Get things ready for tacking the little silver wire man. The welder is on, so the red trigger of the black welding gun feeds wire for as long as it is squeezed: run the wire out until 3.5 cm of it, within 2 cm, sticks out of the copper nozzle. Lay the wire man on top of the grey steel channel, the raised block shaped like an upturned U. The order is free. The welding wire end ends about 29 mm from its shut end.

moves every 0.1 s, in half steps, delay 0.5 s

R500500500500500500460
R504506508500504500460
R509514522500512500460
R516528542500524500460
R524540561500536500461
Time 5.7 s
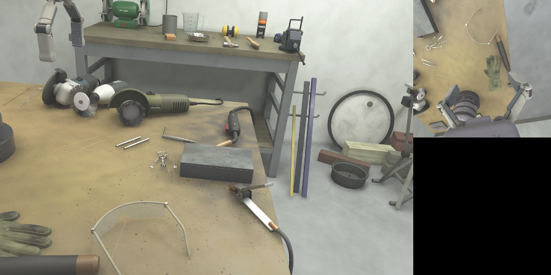C525 R453526371500600500497500400092

R530550573500544500500
R532554580500546500500
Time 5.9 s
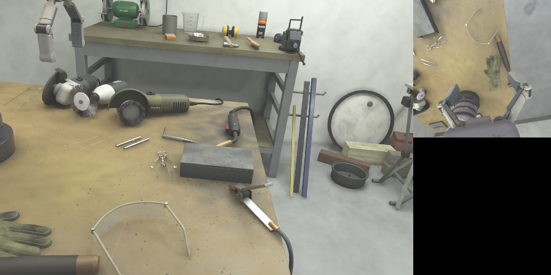C525 R453526371500600500496500400086

R533556583500548500500
R534556584501550498500
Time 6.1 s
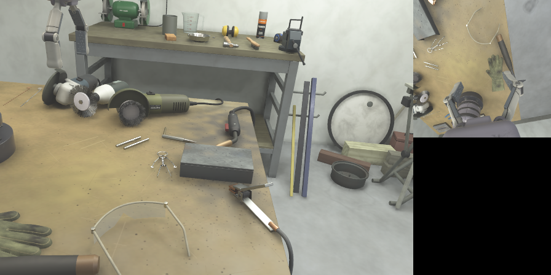C525 R455529375500600500488500401070

R533556583501550498500
R533556583500548500500
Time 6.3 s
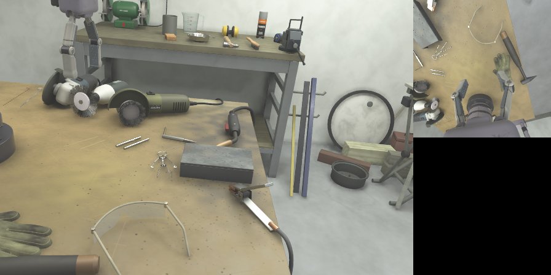C525 R457533381500600500476500403056

R533556583500548500500
R534556584501550498500
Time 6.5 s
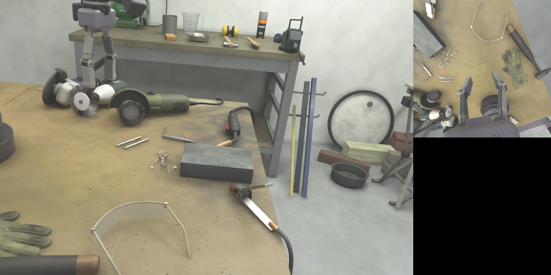C525 R461539390500600500460500409040

R534556581501550498500
R532558580501548498500
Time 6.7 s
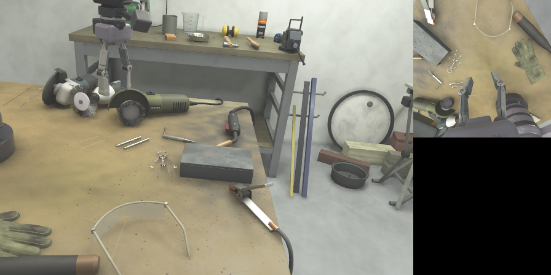C525 R465545399500600500443500418040

R532562580500546500500
R530566576500546500500
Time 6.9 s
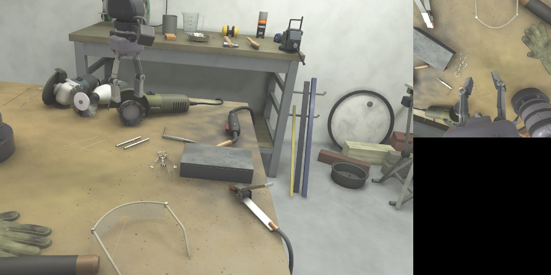C525 R469553410499600500427499432040

R526568565501540498500
R521572551501532498500
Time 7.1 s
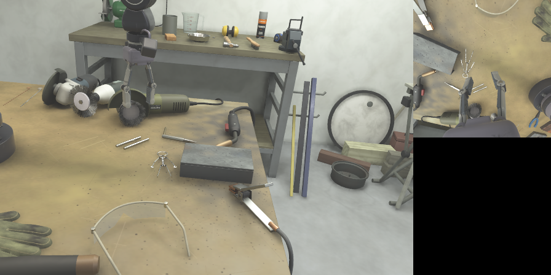C525 R473559419500600500415500447040

R513564532500520500500
R505548514
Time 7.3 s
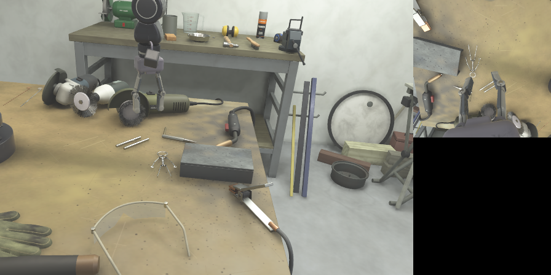C525 R476566427500600500407500462040

R500528503
hold
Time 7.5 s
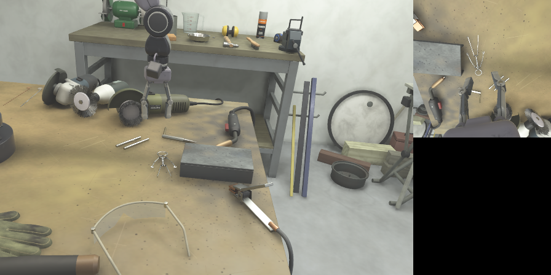C525 R479571433500600500403500474040

hold
hold
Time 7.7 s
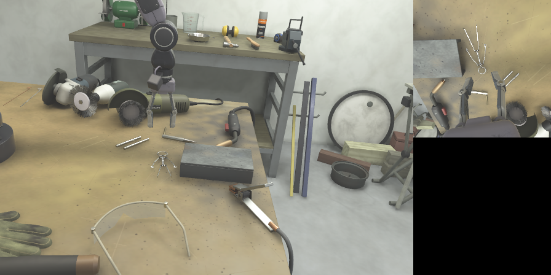C525 R481580439500600500401500485040

R500500500
hold
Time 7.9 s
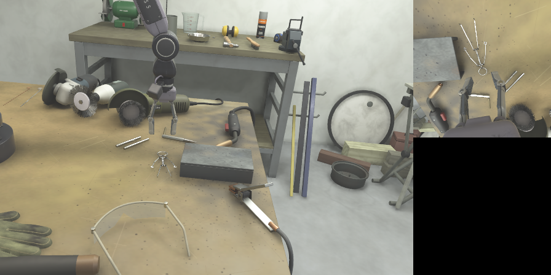C525 R481584439500600500401500486040

hold
hold
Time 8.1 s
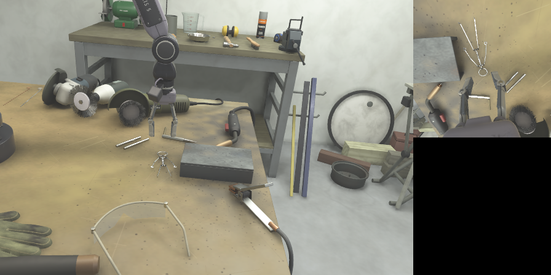C525 R481584439500600500401500486040

hold
R500512500
R500528503
R500544503
R500556503
R500552503
R500542503
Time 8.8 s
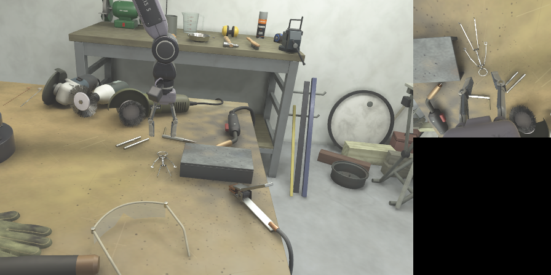C525 R481585439500600500401500486040

R500530500
R500518500
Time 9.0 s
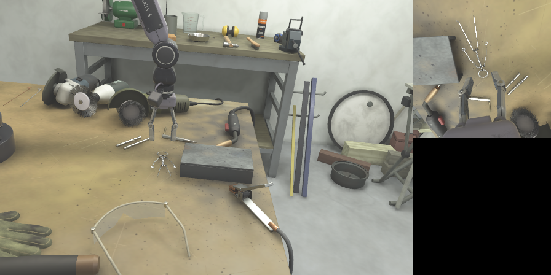C525 R481589439500600500401500486040

R500508500
hold
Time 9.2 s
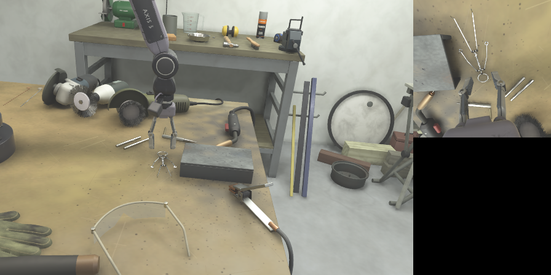C525 R481595440500600500401500486040

hold
R500502500500498500490
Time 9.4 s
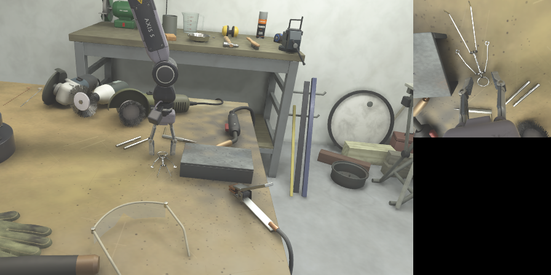C525 R481598440500600500401500486040

R500502500500498500490
R500502500500500500490
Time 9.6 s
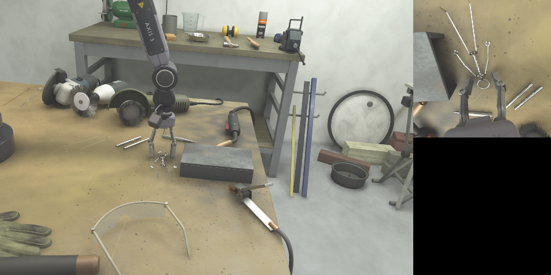C525 R481600440500600500401500486040

R498504499500500500463
hold
hold
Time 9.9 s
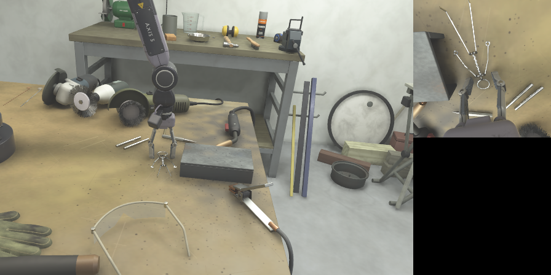C525 R481600440500600500401500486040

hold
R500506500
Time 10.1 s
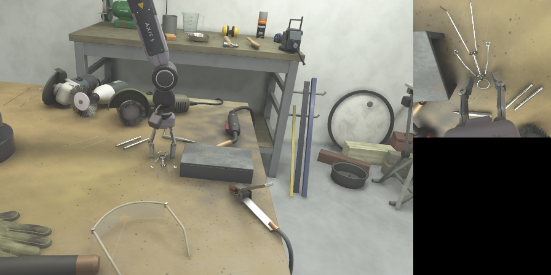C525 R481599440500600500401500485034

hold
hold
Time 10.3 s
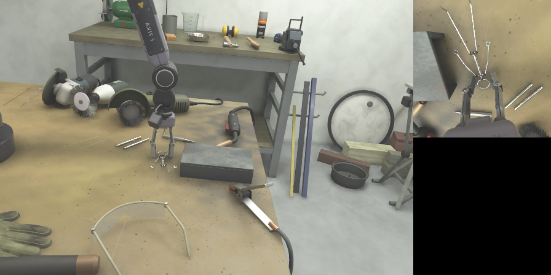C525 R481599440500600500401500485029

R500486500
R500464500
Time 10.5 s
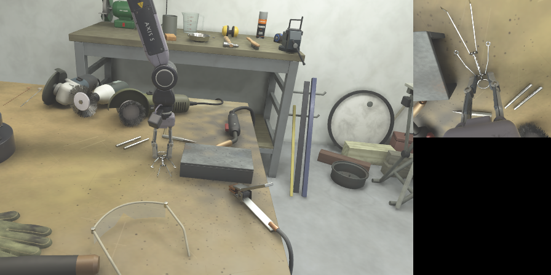C525 R481599440500600500401500485020

R504432498500494500500
R508414496500486500500
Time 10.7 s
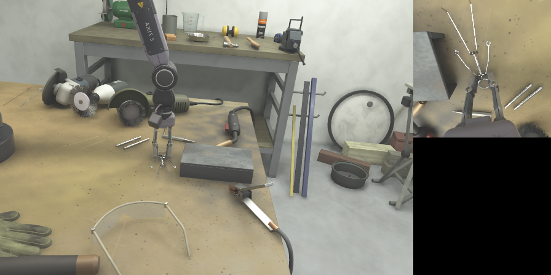C525 R481599440500600500401500485020

R522430491500468500500
R532460487500448500500
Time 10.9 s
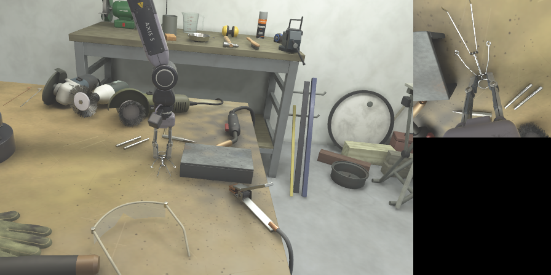C525 R481599440500600500401500485019

R539484485500438500500
R541496486500436500500
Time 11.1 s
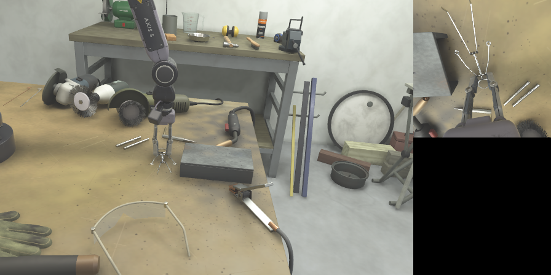C525 R481594440500600500401500484019

R539500485500436500500
R538500486500438500500
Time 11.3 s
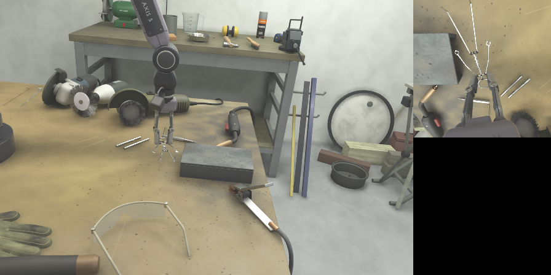C525 R483584439500600500403500477019

R538500486500438500500
R539502485500436500500
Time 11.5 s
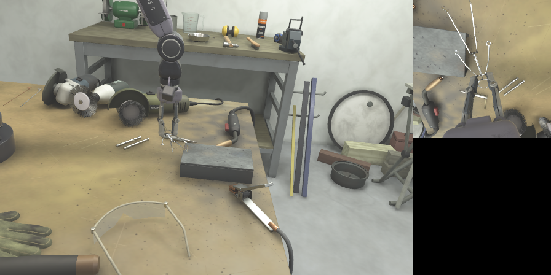C525 R487581438500600500410500457019

R539502485500436500500
R536506485498440499500
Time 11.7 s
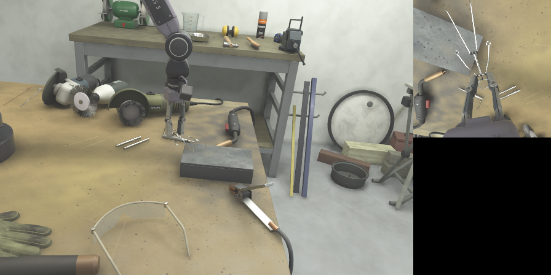C525 R491581436500600500423500437019

R531520489498448499500
R524534491500460500500
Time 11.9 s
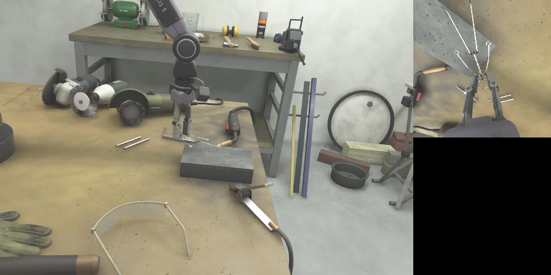C525 R495581435500600500439500421019

R512536494500478500500
R504528498
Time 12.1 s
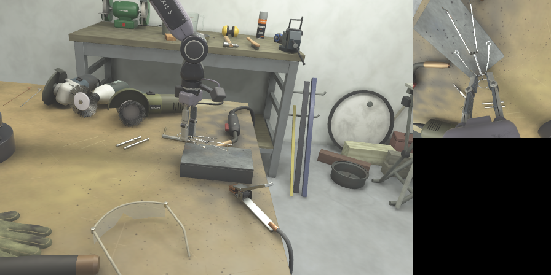C525 R499581433500600501460500408019

R500516500
hold
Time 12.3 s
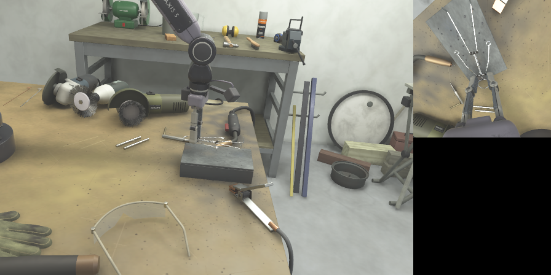C525 R502582432500600500476500403019

hold
R500500500500502500521
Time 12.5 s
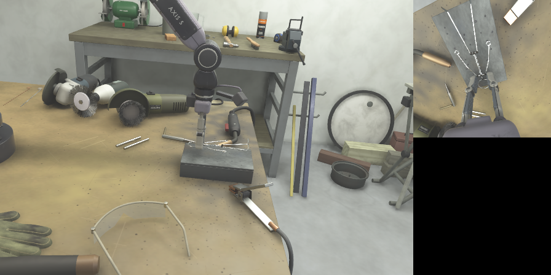C525 R505586430500600500493500400019

hold
hold
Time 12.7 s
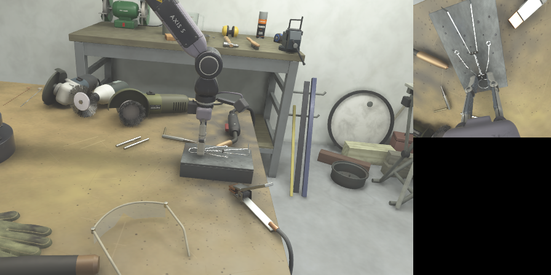C525 R505588430500600500494500400019

hold
hold
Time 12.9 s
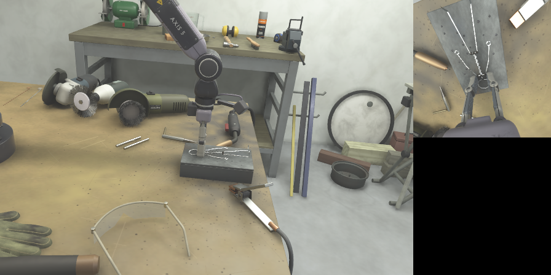C525 R505589430500600500494500400019

hold
hold
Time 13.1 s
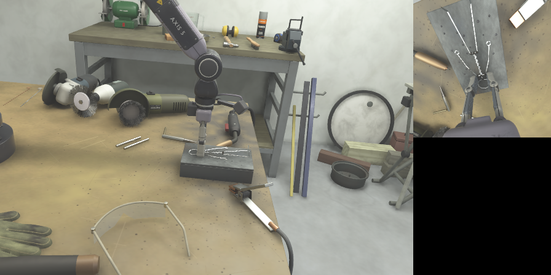C525 R505589430500600500494500400021

hold
R500484500
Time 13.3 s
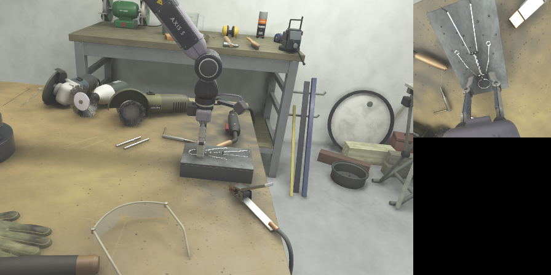C525 R505589430500600500494500400035

R500464503500502500534
R506446515501514498500
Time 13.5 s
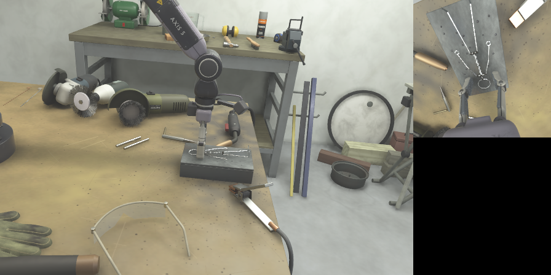C525 R505589430500600500493500400040

R511438531505528496500
R517454548508542493500
R518478559509552492500
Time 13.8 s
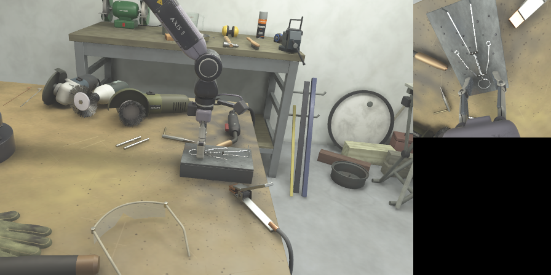C525 R505588430500600500493500400040

R522494564512556491500
R522498564513556492500
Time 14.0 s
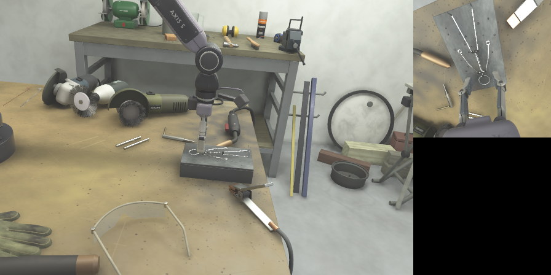C525 R506584431501600500492500400042

R522500564513556492500
R522500564515556494500
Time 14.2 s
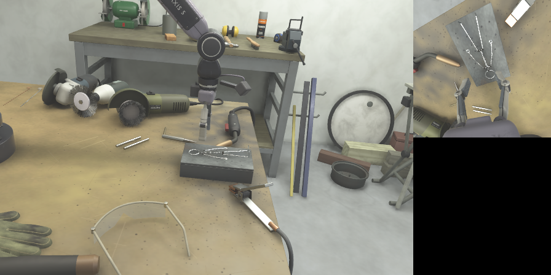C525 R508577436503600503475504403060

R522500564516556495500
R520500563518556496500
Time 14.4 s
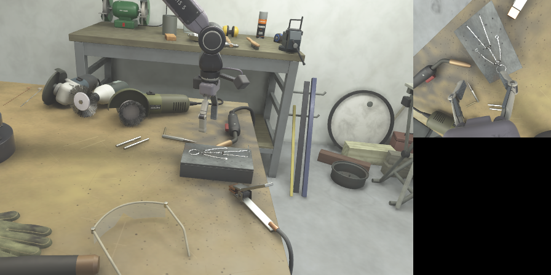C525 R510576443508600506455508411074

R522500564518556496500
R522502564520556497500
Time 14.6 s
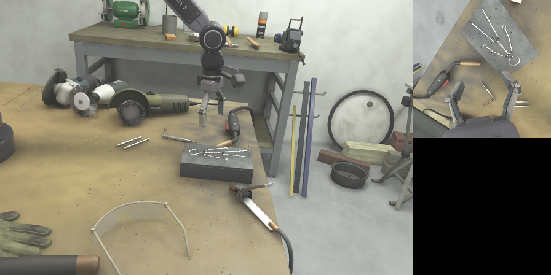C525 R512576450512599508438514423074

R523506565521556499500
R523510565521554499500
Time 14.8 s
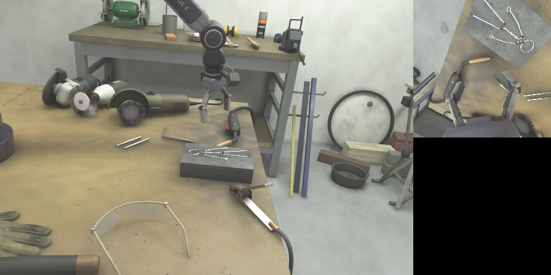C525 R514576455515598511427518434074

R526518562520550500500
R525526557518542499500
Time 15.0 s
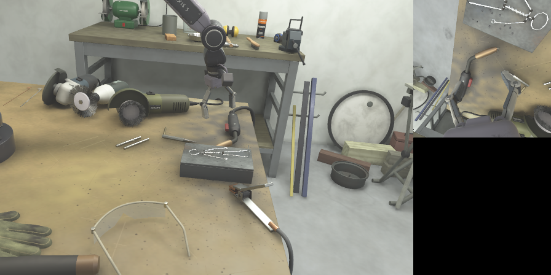C525 R517576464519597514413524457074

R519532537511526498500
R514530518506510499500
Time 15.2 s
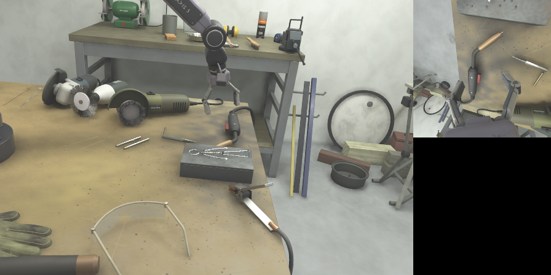C525 R519576471523596517406527478074

R506518505
R502506501500500500500
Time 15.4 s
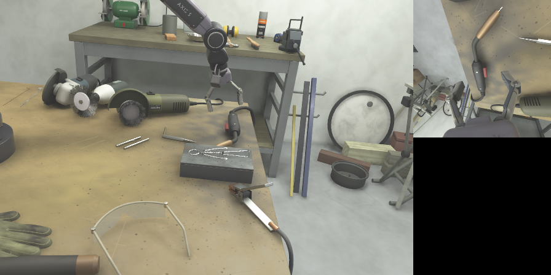C525 R521577476526595519404528493074

hold
hold
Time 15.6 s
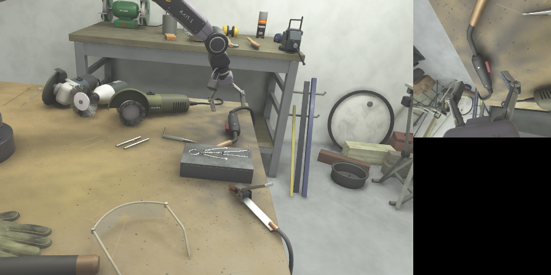C525 R524581482529593521404528509074

R503514502500492500500
R506532505500486500500
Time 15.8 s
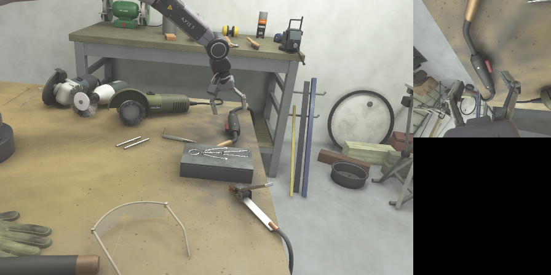C525 R525584483529593521404527511074

R510544507500488500500
R512548511500492500500
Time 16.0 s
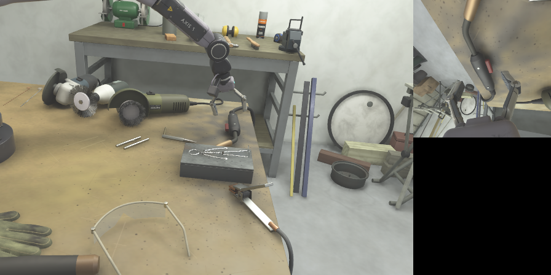C525 R525584483529593521404527511074

R512542511
R508532509
